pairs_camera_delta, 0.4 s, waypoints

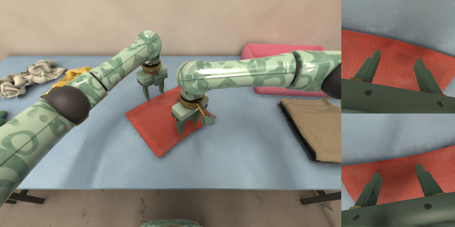R 62 40 510, 2 62 79, -79 49 -37, 62. L -70 -86 611, -1 62 79, 79 -48 38, 62. Base. Head 0 52. Camera 485, 0 -62 -79

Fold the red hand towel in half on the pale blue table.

R: position x=-4 y=+24 z=+27 rotation rx=+0.2 ry=-0.1 rz=+0.0 | L: position x=+2 y=+24 z=+25 rotation rx=-0.4 ry=+0.0 rz=-0.1 | base forward=+0 left=+0 turn_left=+0.0 | head pan=-0.1 tilt=-0.1
